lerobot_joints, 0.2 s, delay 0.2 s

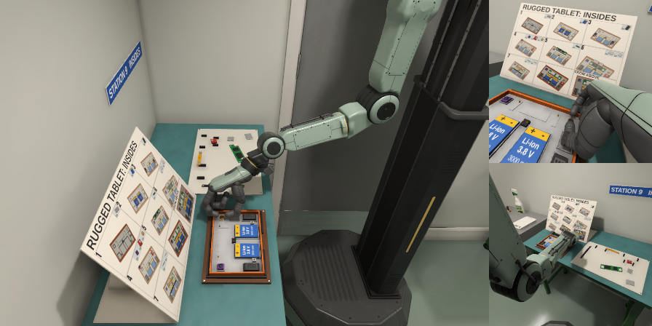R joints -14 -3 83 21 -32 9, 556 200 10, 10 45 -89, 99 -1 11, 5, tips 22 39 129, 24 74 131, 8 52 86, -13 49 77. Torso joints 792. Camera 526 906 761, -4 -79 -61, -100 3 3
{"j1.pos": -13.6, "j2.pos": -3.3, "j3.pos": 82.6, "j4.pos": 20.6, "j5.pos": -32.0, "j6.pos": 9.1, "grip.pos": 4, "thumb_x.pos": 22.2, "thumb_y.pos": 39.1, "thumb_z.pos": 128.5, "index_x.pos": 24.0, "index_y.pos": 74.0, "index_z.pos": 130.5, "middle_x.pos": 8.3, "middle_y.pos": 52.2, "middle_z.pos": 86.4, "ring_x.pos": -13.2, "ring_y.pos": 48.7, "ring_z.pos": 76.5, "t1.pos": 792.2}

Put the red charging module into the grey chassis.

{"j1.pos": -11.4, "j2.pos": -5.6, "j3.pos": 89.9, "j4.pos": 17.6, "j5.pos": -36.6, "j6.pos": 12.8, "grip.pos": 2, "thumb_x.pos": 22.2, "thumb_y.pos": 42.1, "thumb_z.pos": 128.5, "index_x.pos": 23.9, "index_y.pos": 70.7, "index_z.pos": 130.6, "middle_x.pos": 8.3, "middle_y.pos": 52.2, "middle_z.pos": 89.4, "ring_x.pos": -13.2, "ring_y.pos": 48.7, "ring_z.pos": 79.5, "t1.pos": 792.2}
